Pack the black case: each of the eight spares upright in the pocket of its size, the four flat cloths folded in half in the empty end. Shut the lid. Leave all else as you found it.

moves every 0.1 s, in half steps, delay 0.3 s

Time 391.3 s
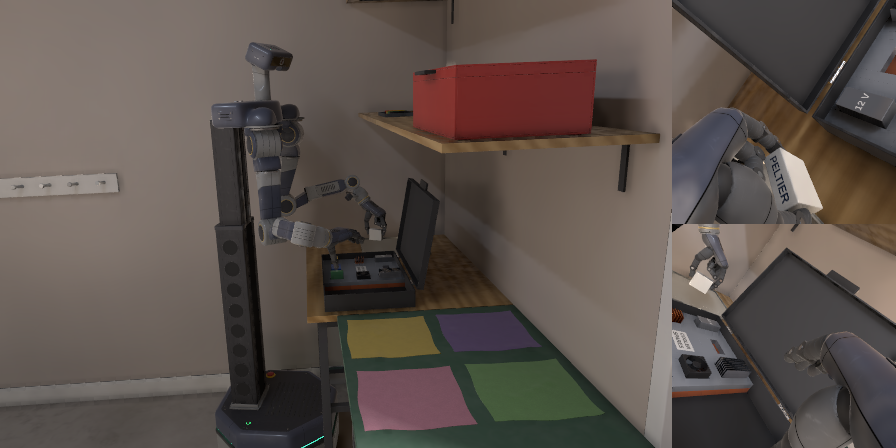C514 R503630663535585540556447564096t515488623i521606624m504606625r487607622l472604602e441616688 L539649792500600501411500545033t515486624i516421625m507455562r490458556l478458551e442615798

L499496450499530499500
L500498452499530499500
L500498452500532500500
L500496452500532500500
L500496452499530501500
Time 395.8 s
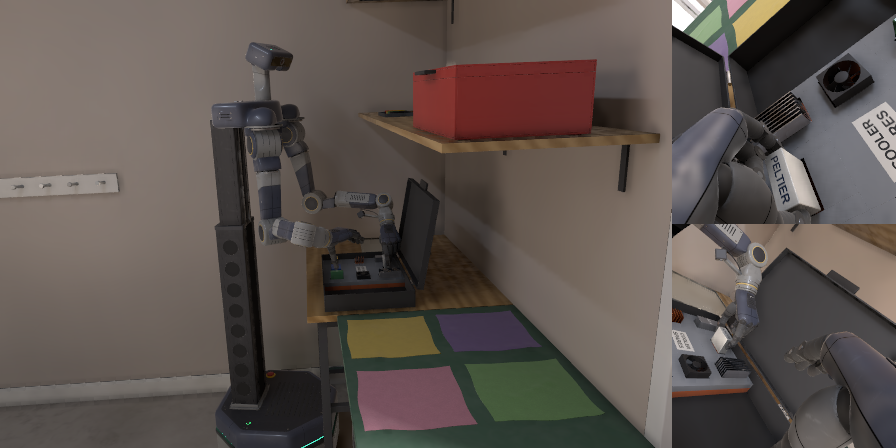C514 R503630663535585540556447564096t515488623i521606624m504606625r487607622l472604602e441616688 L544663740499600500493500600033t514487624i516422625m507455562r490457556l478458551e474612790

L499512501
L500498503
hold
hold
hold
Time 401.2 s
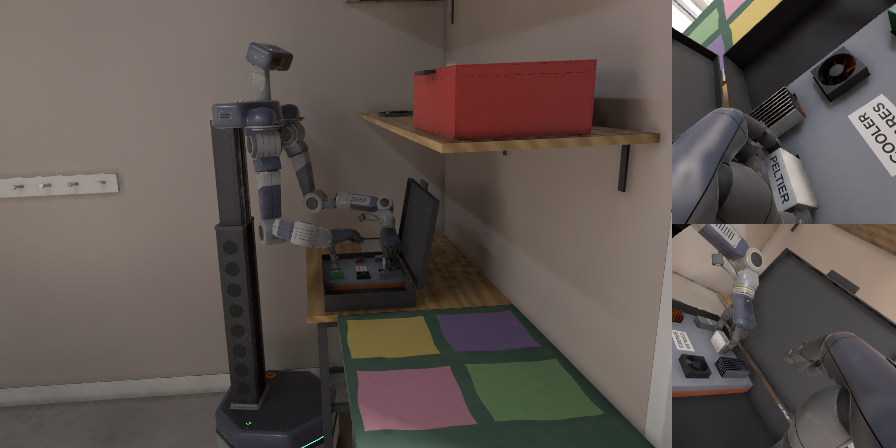C514 R503630663535585540556447564096t515488623i521606624m504606625r487607622l472604602e441616688 L544666739500600499495501600034t515487624i516422625m507455562r490457556l478458551e474612790

Lt500493500i500506500
Lt501500500i500501500
Lt500502500i500499500
Lt500503500i500498500
Lt500503500i500497500
Lt500506500i500492500m500501503r500501502l500501501
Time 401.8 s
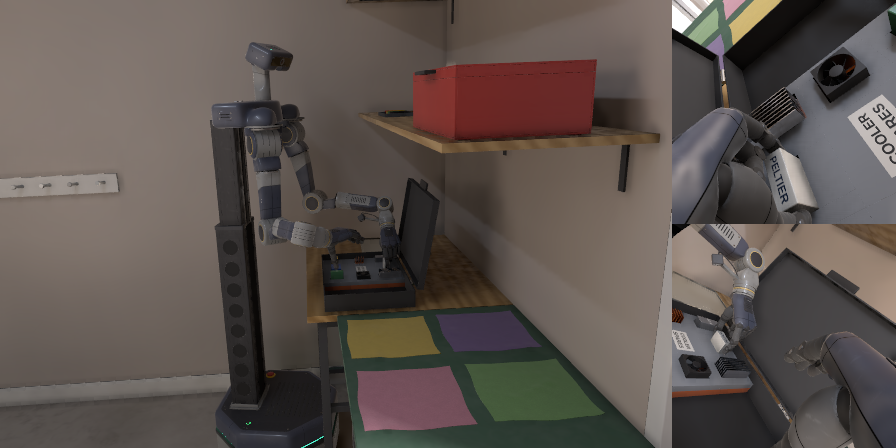C514 R503630663535585540556447564096t515488623i521606624m504606625r487607622l472604602e441616688 L544666739499600499495501600035t515488624i515421625m507455562r490457556l478458551e474612790

Lt500504500i500493500m500501506r500500504l500502505
Lr500501504l500501504
Lm500500506r500503504l501502504
Lm500500506r500503504l501501504
Lr500502504l501501504
Lm500500503r500500502
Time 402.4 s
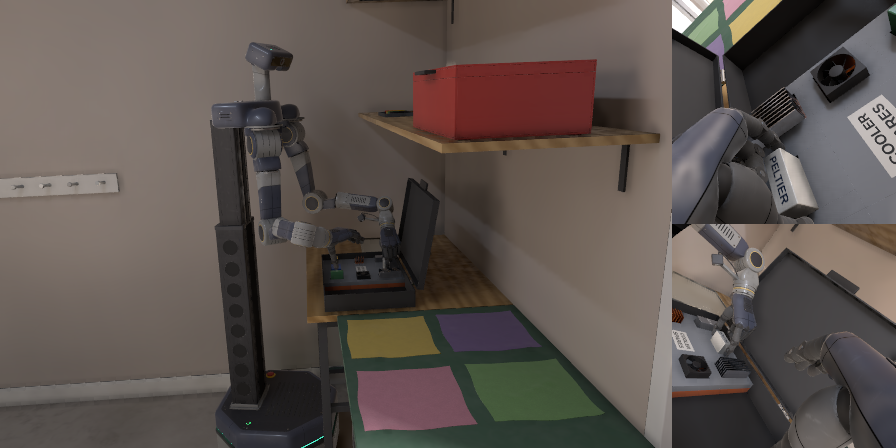C514 R503630663535585540556447564096t515488623i521606624m504606625r487607622l472604602e441616688 L544666739499600499495501600045t515494624i515412625m507456567r490458560l478460554e474612790

Lr500500502
Ll500500501
Lr500499502
R497498503499504501500 L499494501
R494500503499510504500 L499484501
R492500506499516507500 L497474503
R489500509499524510500 L497464503
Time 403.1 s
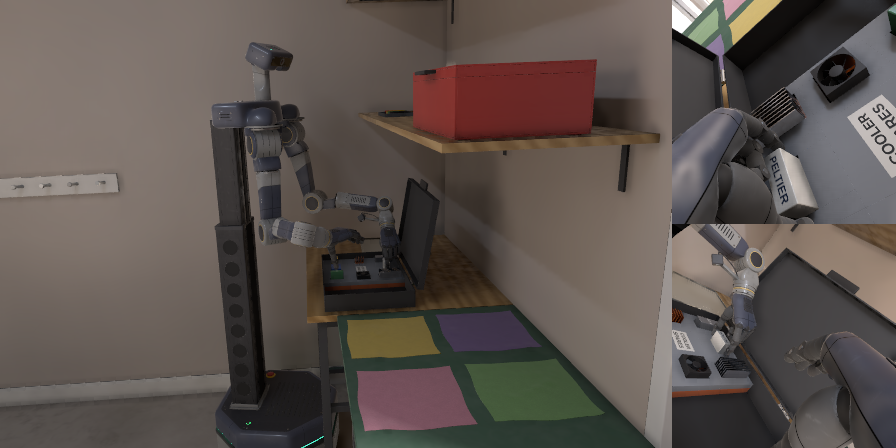C514 R503630663535585540556447564096t515488623i521606624m504606625r487607622l472604602e441616688 L544666739499600499495501600045t515494624i515412625m507456574r490460565l479461559e474612790

R489500509499528510500 L499458501
R489500509499528510500 L499456501
R489500509498528511500 L499458501
R490500508498528511500 L499460499501498501500
R490502508498528511500 L497462494501496501500
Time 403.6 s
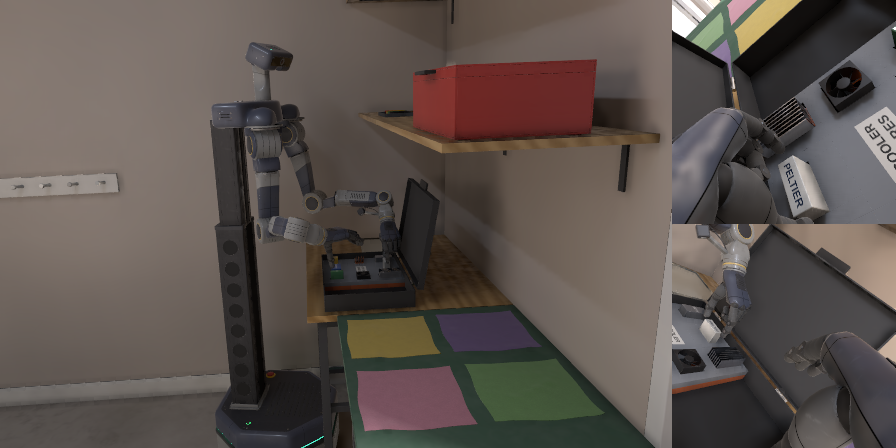C514 R502630664535588533570452553096t515488623i521606624m504606625r487607622l472604602e437616696 L544659739500600499495501600045t515494624i515412625m507456574r490460566l479461560e474612791

R489502509501528511500 L494464486500494500500
R489500509501528511500 L490466478500494500500
R489500509498528511500 L489468471501494499500
R490500508498528511500 L487470467501494499500
R490502508498526511500 L484472464500494500500
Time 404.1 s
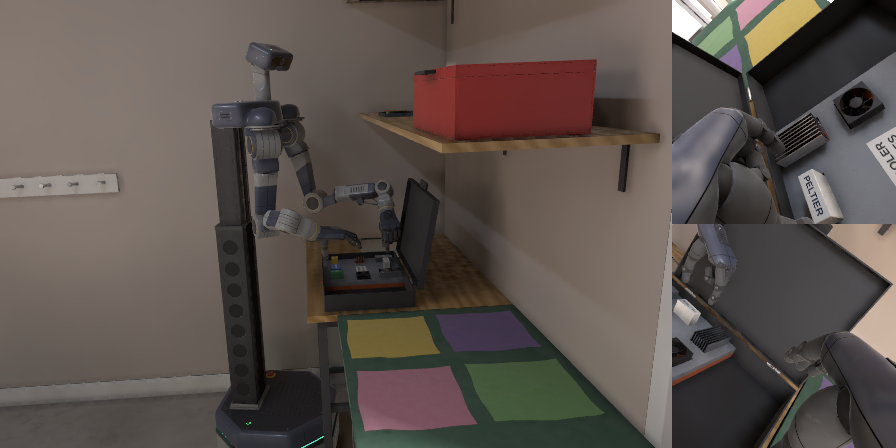C514 R499631665532592523586461533096t515488623i521606624m504606625r487607622l472604602e432614708 L544648738499600499492501600045t515494624i515412625m507456574r490460566l479461560e475612790

R490502508498526511500 L484474461500494500500
R490502508498528511500 L485480462500494500500
R491502510498528511500 L486482465500494500500
R491500510499528510500 L486486468500492500500
R490500508499528510500 L486488468500490500500
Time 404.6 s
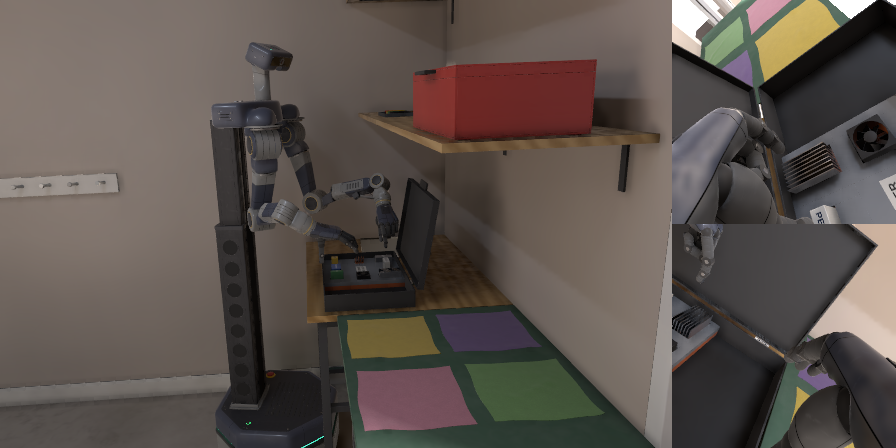C514 R497632667527595514596472509096t515488623i521606624m504606625r487607622l472604602e426610719 L540641729500600500486500599045t515494624i515412625m507456574r490460566l479461560e475611788

R489502506498528511500e493476540 L486488465499490499500
R490502508499528513500e507474546 L484488464499490499500
R492502506499528513500e508474545 L484490464500488500500
R492500506498528511500e505472542 L484490464500488500500
R490500508498528511500e508472542 L483492463500490500500
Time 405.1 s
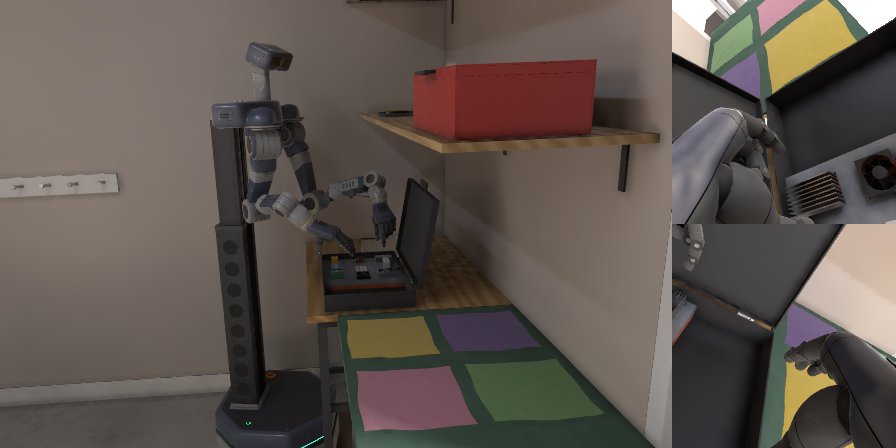C514 R494633668519598507597482483096t515488623i521606624m504606625r487607622l472604602e422604731 L537637719500600500478500598045t515494624i515412625m507456574r490460566l479461560e475611785

R490502508498528511500e508472539 L481492461500490500500
R490502508498528511500e506472535 L481494461500490500500
R490502508499526510500e509472532 L481496464499490499500
R490500505499522510500e513474528 L483496465499492499500
R493500505499518507500 L484496472500494500500
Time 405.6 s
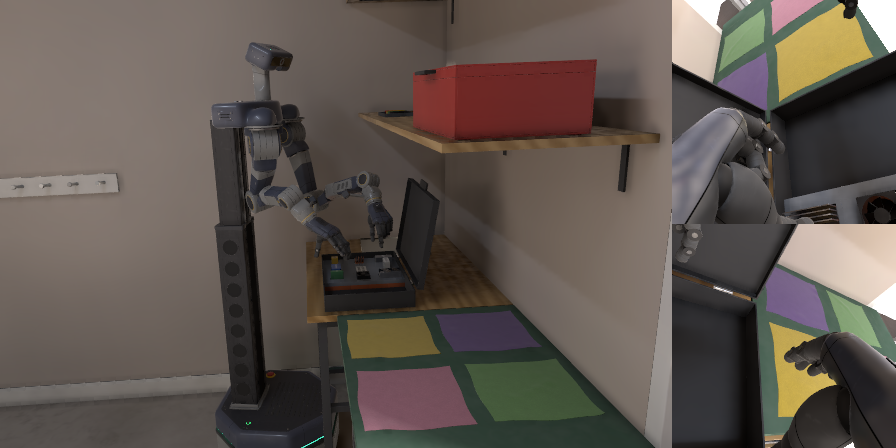C514 R492633670509600502590493458096t515488623i521606624m504606625r487607622l472604602e424597742 L533635708499600500468499595045t515494624i515412625m507456574r490460566l479461560e474611782

R494500503497514506500 L491498481500496500500
R496502502499508504500 L494500489500496500500
hold
hold
L497498500
